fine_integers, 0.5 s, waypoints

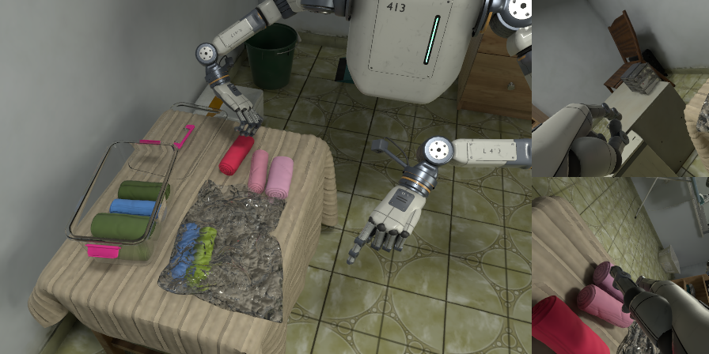R 82 -399 624, 41 -4 -91, 11 99 1, 0, tips 64 96 80, 23 81 105, 4 84 111, -13 78 106, -32 68 91. L 428 22 708, 33 -12 -93, -87 35 -35, 0, tips 32 -78 94, 29 -110 121, 5 -40 64, -10 -38 58, -22 -38 55. Camera 979 1 1458, -65 -23 -72, -31 95 -2
8230,-39946,62398,1570,27146,-220,0,6414,9614,7964,2265,8065,10478,446,8415,11077,-1345,7821,10557,-3188,6818,9117,42770,2155,70832,-16182,24001,-4258,0,3249,-7803,9443,2857,-10981,12137,513,-4022,6384,-998,-3751,5838,-2224,-3774,5490

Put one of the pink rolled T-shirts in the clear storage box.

8237,-39931,62364,1580,27148,-218,9600,1986,-906,12381,2143,10601,12375,440,10613,12558,-1232,10290,12114,-2899,10333,10244,42763,2159,70812,-16185,24003,-4256,0,3310,-7835,9486,2852,-10987,12133,513,-4025,6375,-999,-3746,5871,-2194,-3712,5474
